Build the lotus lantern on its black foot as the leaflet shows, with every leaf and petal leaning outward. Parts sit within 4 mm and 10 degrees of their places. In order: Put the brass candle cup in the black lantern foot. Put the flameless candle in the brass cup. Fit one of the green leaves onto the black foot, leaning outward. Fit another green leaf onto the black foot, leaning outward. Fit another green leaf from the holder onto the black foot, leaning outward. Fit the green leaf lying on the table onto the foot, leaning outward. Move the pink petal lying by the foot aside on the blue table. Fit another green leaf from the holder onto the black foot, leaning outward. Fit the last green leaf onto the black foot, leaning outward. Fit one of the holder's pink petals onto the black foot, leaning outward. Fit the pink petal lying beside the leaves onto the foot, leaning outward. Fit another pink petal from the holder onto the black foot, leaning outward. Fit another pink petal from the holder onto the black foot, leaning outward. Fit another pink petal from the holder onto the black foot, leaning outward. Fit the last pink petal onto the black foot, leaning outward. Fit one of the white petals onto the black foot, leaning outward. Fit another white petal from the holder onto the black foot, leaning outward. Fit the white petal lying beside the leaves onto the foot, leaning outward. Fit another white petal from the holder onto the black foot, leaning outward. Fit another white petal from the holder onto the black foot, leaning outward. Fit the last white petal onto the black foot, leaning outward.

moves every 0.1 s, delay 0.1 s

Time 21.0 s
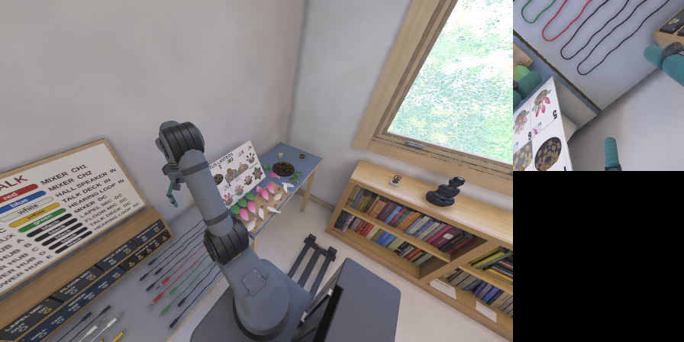C541 R422656384500600500438500422128e454556343 E449541

hold
R505495500
R513488500
R528487500
R543492500
R554497501
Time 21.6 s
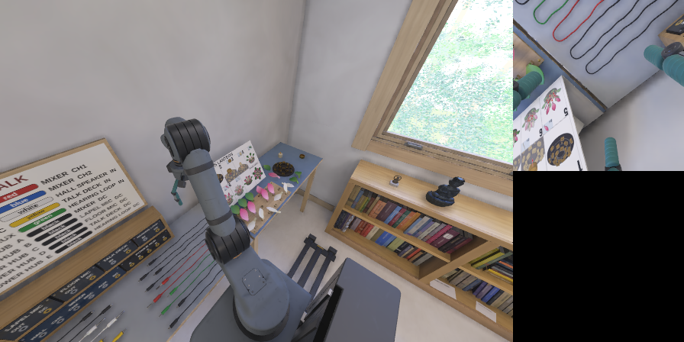C541 R430652384500600500438500422128e459553341 E449541

R559501501
R561504501
R561506501
R561508501
R561510500
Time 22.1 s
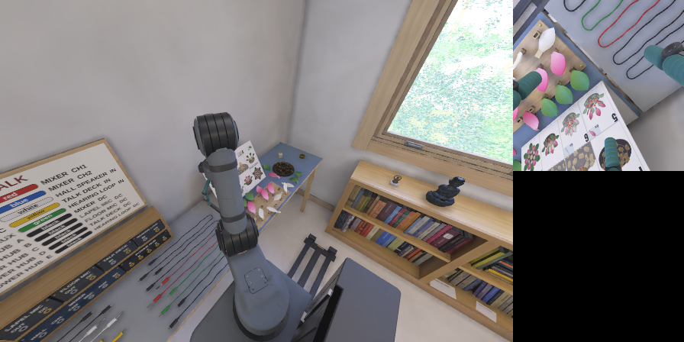C541 R466654385499600500438500421128e481547339 E449541

R555512500
R547514500
R533516500
R519516500
R509512501
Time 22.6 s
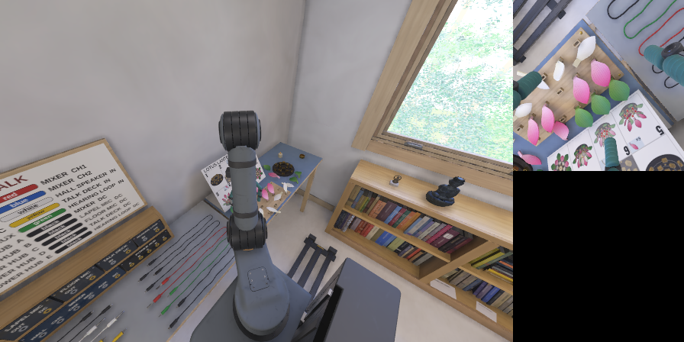C541 R487661385499600500438500422128e491547342 E449541

R503505500500500499500
hold
hold
hold
B500498499
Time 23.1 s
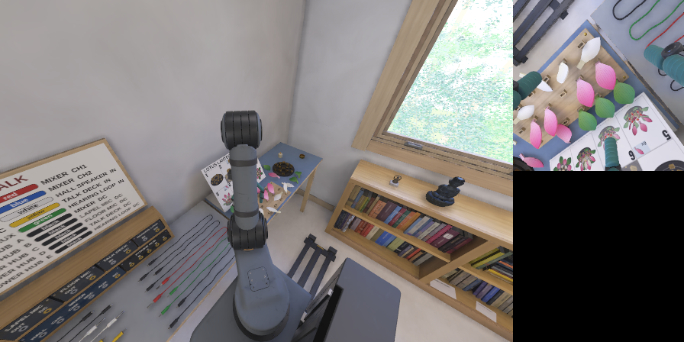C541 R489663386500600500438500422128e492548344 E449541

B500493498
B500486496
B500479494
B500472492
B501465490
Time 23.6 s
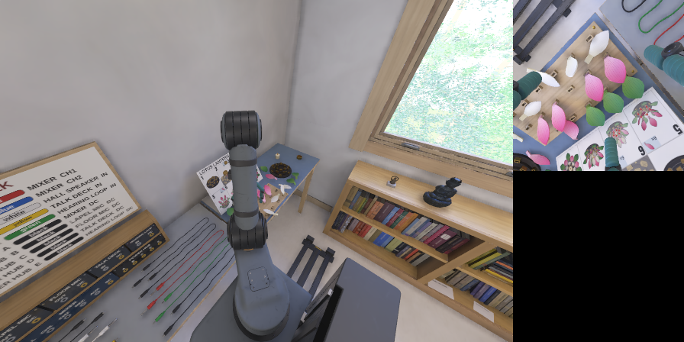C541 R489663386500600500438500421128e492548344 E449541

B501459488
B501454486
B502449484
B503444483
B504440482
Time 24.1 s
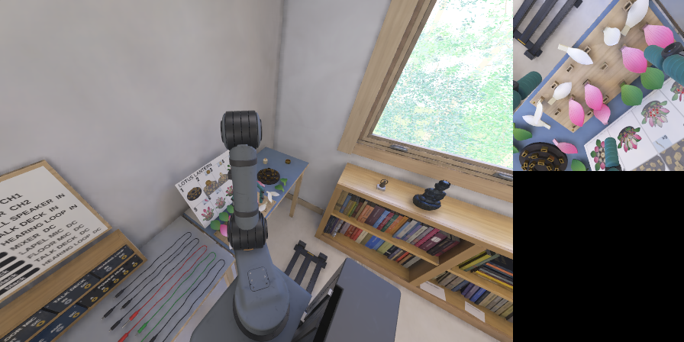C541 R489663386500600500438500421128e490548341 E449541

B505437481
B506434480
B507431479
B508429479
B510428479
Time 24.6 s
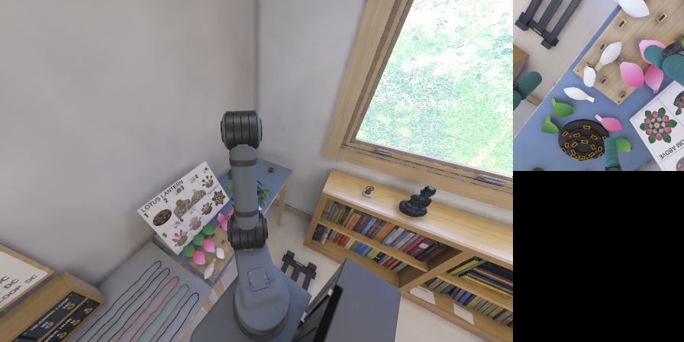C541 R489663386500600500438500421128e492548344 E449541

B511429478
B512429478
R500500500 B513431479
B513433480
B514436481
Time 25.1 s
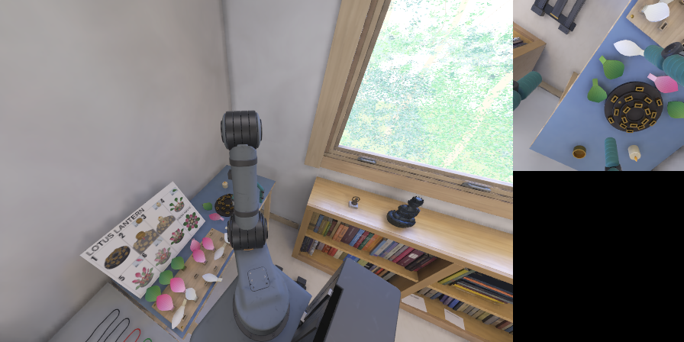C541 R488663385500600500438500421128e490548340 E449541

B515439481
B514443482
B514448484
B514453485
B512458487
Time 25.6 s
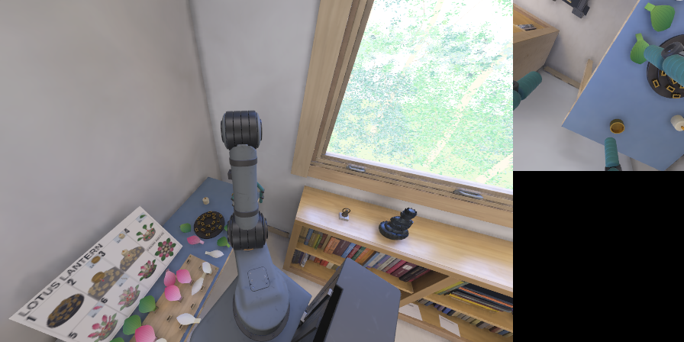C541 R488663385500600500438500421128e492548344 E449541

B511464489
B510470491
B508476492
B505483494
B503489496
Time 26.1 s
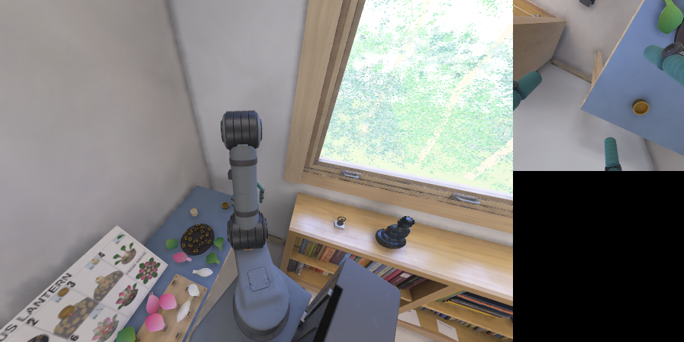C541 R488664385500600500438500421128e492548343 E449541

hold
hold
hold
hold
hold
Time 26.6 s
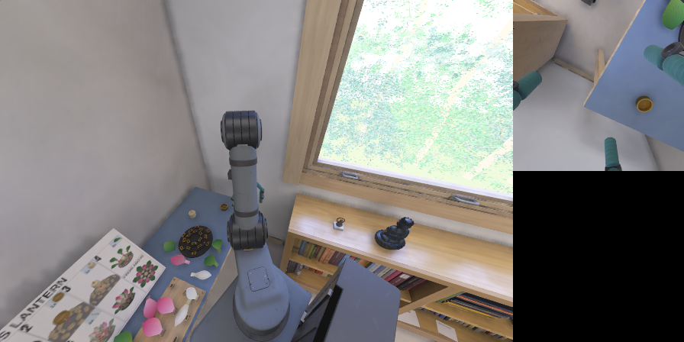C541 R489663386500600500438500421128e492548344 E449541

hold
hold
hold
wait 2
R500499500e501504496
Re501508492
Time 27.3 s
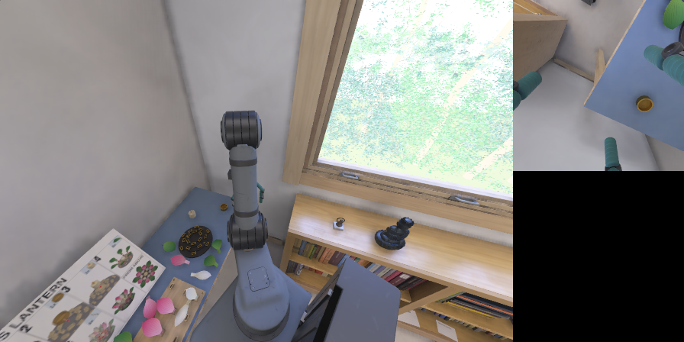C541 R488663386500600500438500421128e492548344 E449541

Re501510490
Re501512490
Re502514489
Re502516489
Re502517489
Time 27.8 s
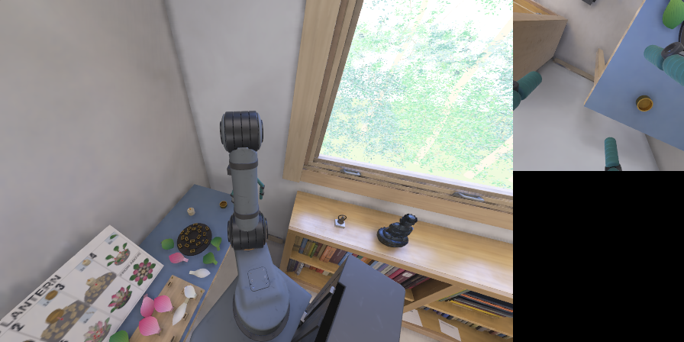C541 R488655386500600500438500421128e493547337 E449541

Re502518490
Re501517491
Re501516493
R500501500e501514494
Re501511496
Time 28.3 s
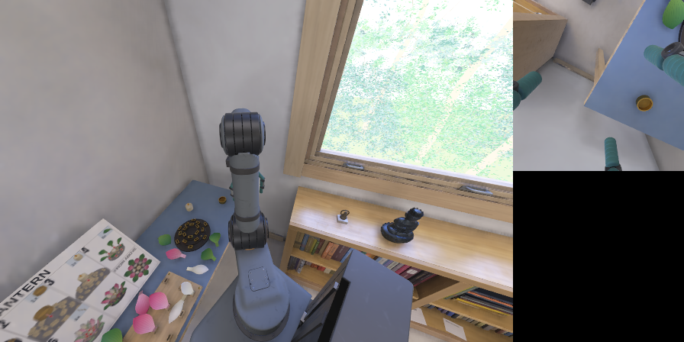C541 R489645386500600500438500421128e494545333 E449541

Re501508498
hold
hold
hold
hold
